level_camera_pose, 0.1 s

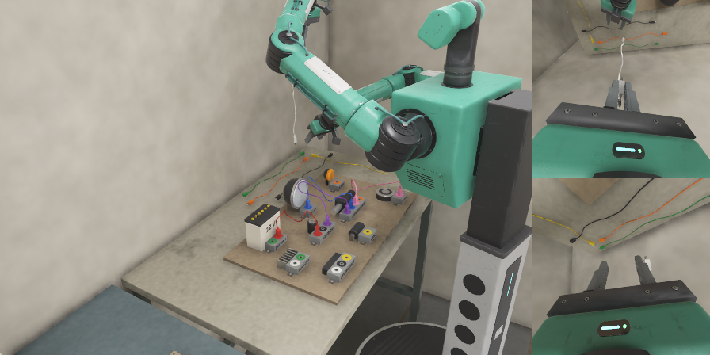R 149 703 1682, -35 74 58, -86 0 -51, 50. L 102 324 1666, -16 97 20, -78 0 -63, 11. Base. Camera 1740, -3 46 89, 100 6 0
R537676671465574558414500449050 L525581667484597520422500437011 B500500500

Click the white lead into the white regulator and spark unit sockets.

R527676666473578556410500456050 L526581666484597520422500437000
